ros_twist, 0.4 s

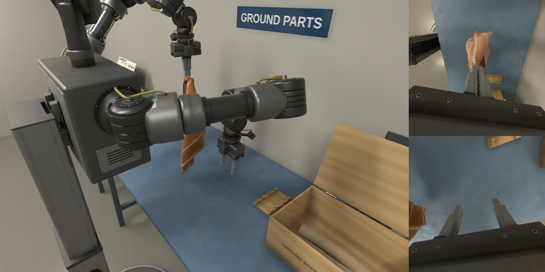R 444 -186 204, -5 3 -100, -9 -100 -3, 58. L 449 81 523, 0 0 -100, 97 -26 0, 2. Base. Camera -119 -760 803, 53 69 -49, 79 -62 -1

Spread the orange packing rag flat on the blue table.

right_twist: {linear: {x: 0.010, y: 0.023, z: 0.006}, angular: {x: 0.06, y: 0.15, z: -0.14}}
right_gripper: {position: 0.058}
left_twist: {linear: {x: -0.016, y: -0.013, z: 0.030}, angular: {x: 0.00, y: -0.01, z: -0.70}}
left_gripper: {position: 0.000}
cmd_vel: {linear: {x: 0.000, y: 0.000}, angular: {z: 0.000}}
